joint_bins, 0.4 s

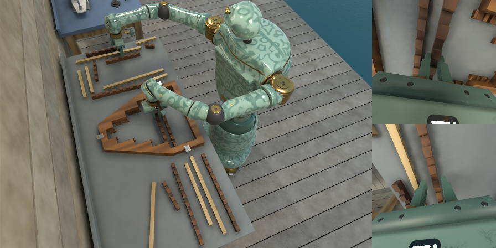R joints 98 66 -84 65 124 -113 46, 529 -553 56, 1 0 -100, 18 98 0, 32. L joints 99 -4 -84 57 124 -117 0, 564 -42 59, 0 2 -100, 98 -18 -1, 16. Torso joints 259. Base. Camera 795 593 1080, -28 -43 -86, -85 53 1

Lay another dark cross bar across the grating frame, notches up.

122 127 128 126 126 134 124 74 125 126 126 127 123 130 129 1 128 128 128 128
